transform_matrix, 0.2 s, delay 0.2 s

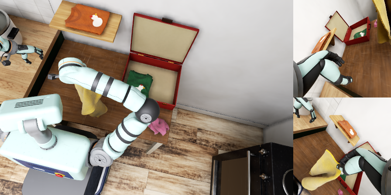R 332 -52 1274, -15 0 -99, 98 13 -15, 0, tips 16 39 102, 17 47 105, 4 45 104. L 421 245 1154, -2 -4 -100, -76 65 -1, 44, tips 13 -11 105, 17 -68 105, 3 -68 106. Base. Camera -6 -322 2036, 40 -2 -92, 23 -97 12
right matrix: -0.127 0.980 -0.153 0.332 0.992 0.129 0.001 -0.052 0.021 -0.152 -0.988 1.274; gripper: 0.000; thumb: 0.016 0.039 0.102; index: 0.017 0.047 0.105; middle: 0.004 0.045 0.104
left matrix: -0.648 -0.762 -0.022 0.421 -0.761 0.648 -0.038 0.245 0.043 -0.008 -0.999 1.154; gripper: 0.044; thumb: 0.013 -0.011 0.105; index: 0.017 -0.068 0.105; middle: 0.003 -0.068 0.106
base: 0.000 0.000 0.000

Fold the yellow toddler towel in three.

right matrix: -0.169 0.966 -0.195 0.329 0.986 0.167 -0.029 -0.027 0.005 -0.197 -0.980 1.272; thumb: 0.017 0.061 0.089; index: 0.016 0.027 0.095; middle: 0.004 0.039 0.101
left matrix: -0.708 -0.706 0.003 0.428 -0.706 0.708 -0.001 0.272 -0.002 -0.003 -1.000 1.133; thumb: 0.013 -0.010 0.105; index: 0.018 -0.068 0.105
